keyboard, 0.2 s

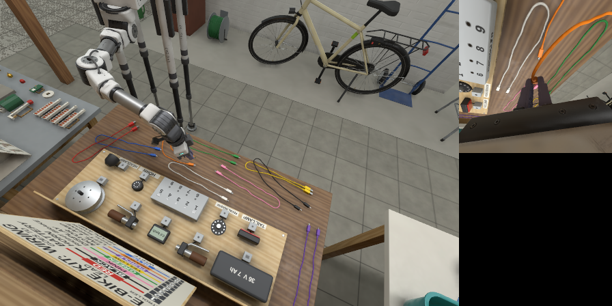R -98 739 480, 32 94 7, -26 1 97, 11. Base. Camera 1658, 7 83 56, 100 -9 0

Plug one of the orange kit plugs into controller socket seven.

> d2 r7 s18 k3 q9 j7 x10
